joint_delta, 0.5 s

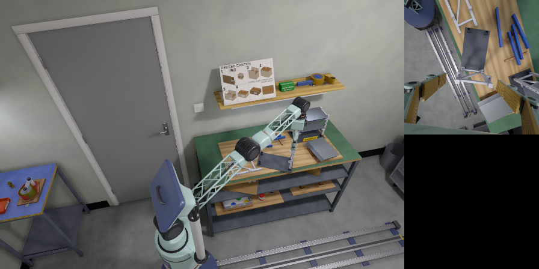R joints 8 -73 3 -1 -108 -126, -1038 150 298, -3 2 -100, -88 -47 2, 150. Torso joints 126. Base. Camera 309 747 1678, -46 -57 -68, -73 68 -8

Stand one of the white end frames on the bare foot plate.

R500504492499506500500 B488508500
